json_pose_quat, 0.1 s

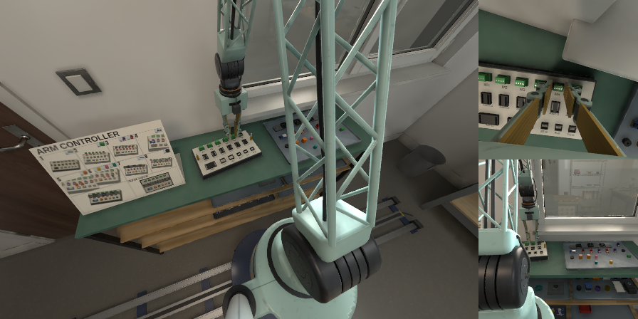R 624 34 892, 0 0 -100, 15 -99 0, 29. Base. Camera 49 187 1495, 55 -18 -82, -31 -95 0
{"arm": {"position": [0.624, 0.034, 0.892], "rotation": [0.000, -0.997, -0.073, 0.002], "gripper": 0.029}, "base": [0.000, 0.000, 0.000]}

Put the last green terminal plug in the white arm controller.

{"arm": {"position": [0.624, 0.034, 0.900], "rotation": [0.000, -0.997, -0.074, 0.002], "gripper": 0.036}}
